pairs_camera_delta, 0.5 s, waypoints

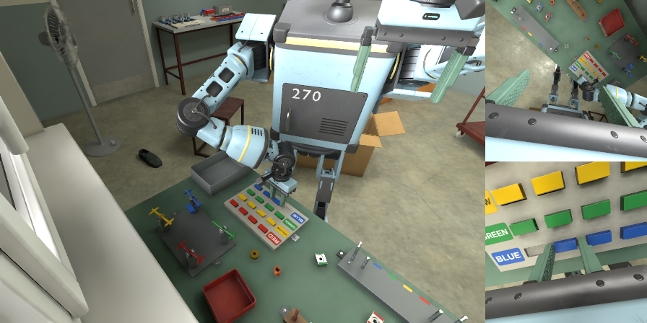R 130 142 960, -1 77 64, -66 -49 57, 38. L 245 -117 412, -1 76 64, -96 -19 22, 110. Base. Camera 1509, 1 -77 -64

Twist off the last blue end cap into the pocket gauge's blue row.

R: position x=-128 y=-27 z=-73 rotation rx=+0.3 ry=-0.3 rz=-0.4 grip=+9 | L: position x=+0 y=+0 z=+0 | base forward=+0 left=+0 turn_left=+0.0
